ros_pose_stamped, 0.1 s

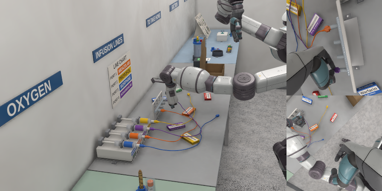R 498 -9 489, 14 85 -50, -19 -47 -86, 16, tips 24 33 133, 26 83 135, 9 55 93. L 865 -169 75, -17 -80 -57, 15 -59 79, 0, tips 17 -49 132, 28 -66 136, 9 -55 80. Base. Camera 1225 1721 907, -9 -92 -38, -99 12 -7
right_pose: {position: {x: 0.4976, y: -0.0087, z: 0.4889}, orientation: {x: -0.858, y: 0.119, z: -0.011, w: 0.500}}
right_gripper: {position: 0.0159}
right_thumb: {thumb_x: 0.0240, thumb_y: 0.0327, thumb_z: 0.1329}
right_index: {index_x: 0.0257, index_y: 0.0834, index_z: 0.1350}
right_middle: {middle_x: 0.0086, middle_y: 0.0545, middle_z: 0.0929}
left_pose: {position: {x: 0.8655, y: -0.1690, z: 0.0745}, orientation: {x: 0.886, y: 0.028, z: -0.108, w: 0.450}}
left_gripper: {position: 0.0000}
left_thumb: {thumb_x: 0.0173, thumb_y: -0.0486, thumb_z: 0.1324}
left_index: {index_x: 0.0275, index_y: -0.0665, index_z: 0.1357}
left_middle: {middle_x: 0.0087, middle_y: -0.0552, middle_z: 0.0797}
base: {forward: 0.0000, left: 0.0000, turn_left: 0.000}

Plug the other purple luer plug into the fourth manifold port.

right_pose: {position: {x: 0.5000, y: -0.0095, z: 0.4879}, orientation: {x: -0.858, y: 0.120, z: -0.010, w: 0.500}}
right_gripper: {position: 0.0158}
right_thumb: {thumb_x: 0.0242, thumb_y: 0.0328, thumb_z: 0.1327}
right_index: {index_x: 0.0257, index_y: 0.0832, index_z: 0.1350}
right_middle: {middle_x: 0.0086, middle_y: 0.0547, middle_z: 0.0927}
left_pose: {position: {x: 0.8714, y: -0.1706, z: 0.0753}, orientation: {x: 0.874, y: 0.033, z: -0.114, w: 0.472}}
left_thumb: {thumb_x: 0.0243, thumb_y: -0.0526, thumb_z: 0.1304}
left_index: {index_x: 0.0288, index_y: -0.0597, index_z: 0.1324}
left_middle: {middle_x: 0.0087, middle_y: -0.0562, middle_z: 0.0787}
base: {forward: 0.0001, left: 0.0001, turn_left: 0.000}
